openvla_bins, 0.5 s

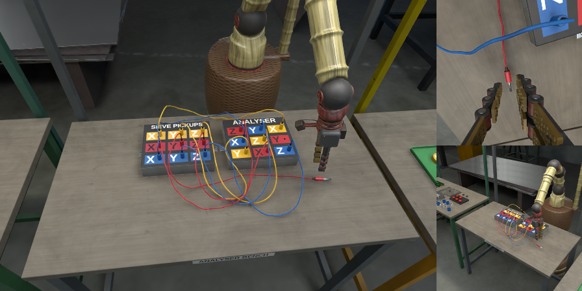R 338 56 923, 14 67 73, 15 -74 66, 24. Base. Camera 809, 3 -66 -75

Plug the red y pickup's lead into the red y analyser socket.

127 142 143 128 120 119 47 128 128 128
